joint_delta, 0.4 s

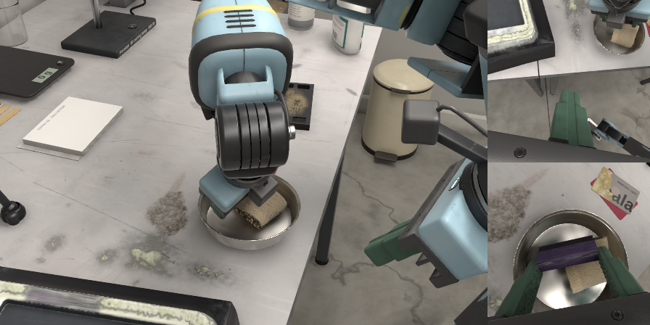R joints 135 42 -117 117 -84 102 142, 407 -289 67, -17 -49 -85, -91 -25 33, 65. L joints 115 25 -67 128 81 -82 39, 390 -23 207, 26 -51 -82, -89 -45 0, 0. Torso joints 402. Camera 647 211 567, -35 -70 -63, -90 44 1

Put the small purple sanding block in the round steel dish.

R522403424535443531587494 L502500502500502499500500 T499
